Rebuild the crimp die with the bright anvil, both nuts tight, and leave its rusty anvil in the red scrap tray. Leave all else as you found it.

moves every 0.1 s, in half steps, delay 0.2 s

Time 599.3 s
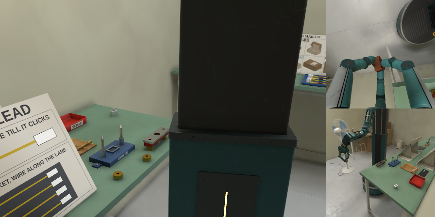C520 R578613543500600500410500457022t500476652i509505647m479512652e547540472

Ri497497498m513487492 B500500577
Ri497497498m513487492 B500500573
Ri497497498m513487492 B500500568
Rt500513494i497497498m513487492 B500500562
Ri497497498m513487492 B500500555
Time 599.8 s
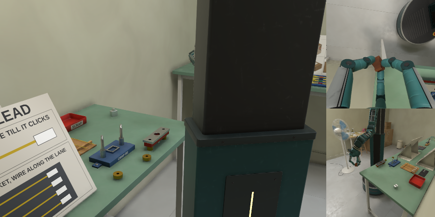C520 R542613549500600500426500433022t500476652i509505647m479512652e533540473

Ri497497498m513487492 B500500548
Rt500512495i497497498m513487492 B500500540
Ri497497498m513487492 B500500531
R502500500i497497498m513487492 B500500523
Ri497497498m513487492 B500500514
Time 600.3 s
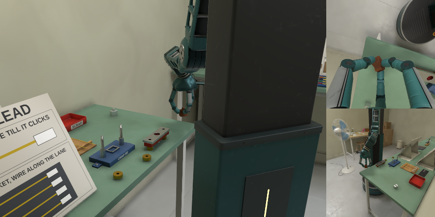C520 R520613548500600500438500422022t500477652i509505647m479512652e524540471

R504498500i497497498m513487492 B501500506
R502498500i497497498m513487492 B505500508
Ri497497498m513487492 B512500518
Ri497497498m513487492 B521500532
R494502504i498497498m513487492 B529501544
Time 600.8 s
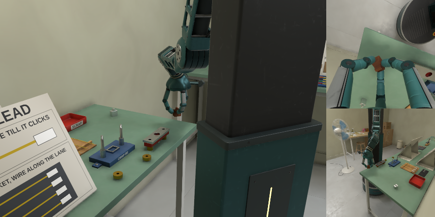C520 R514612548499600500442500419022t500477652i509505647m479512652e521540472

Ri498497498m513487492 B535502555
Ri498497498m513487492 B540502563
Ri498497499m513487493 B545503568
R498498498i498497499m513487493 B549503574
Ri498497499m513487492 B550503576
